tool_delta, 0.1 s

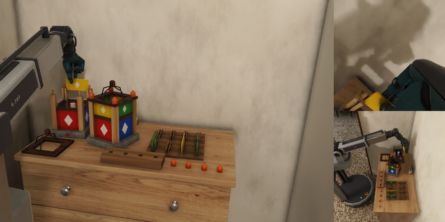R -403 326 1326, 1 100 -1, 7 1 100, 0, tips 15 40 122, 24 54 121, 6 53 123, -8 28 64, -17 31 56. Base. Camera 1492, 1 33 95, 100 -3 0

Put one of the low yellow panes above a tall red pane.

R501501511500500500500t500511495i500497499m499493496r500500499l500500500 B500500500
